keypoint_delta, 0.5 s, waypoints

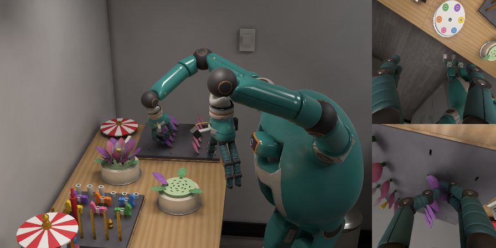R -105 1084 2028, 24 93 29, -96 28 -9, 0, tips 0 6 137, 12 17 147, -12 17 148. L 79 708 1163, 1 100 -1, -36 1 93, 126, tips 0 75 145, 12 -74 147, -12 -74 147. Base. Camera 1148, -1 45 89, 100 2 0

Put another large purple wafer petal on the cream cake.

R500484500t500503498i500497499m500497499 L501500499499499502499502502 B500500500
